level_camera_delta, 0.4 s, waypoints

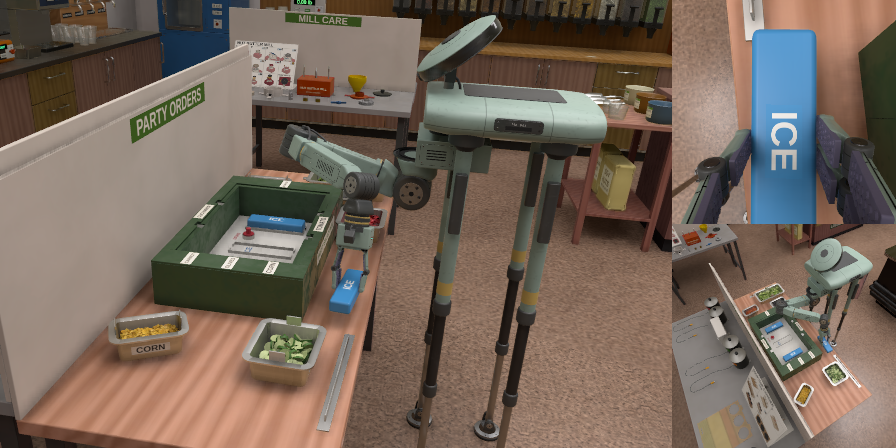R 69 754 1361, -8 95 -30, -97 0 26, 52. Base. Camera 829, 2 40 92, 100 -5 0

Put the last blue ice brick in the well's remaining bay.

R475408528500531500490 B500501500
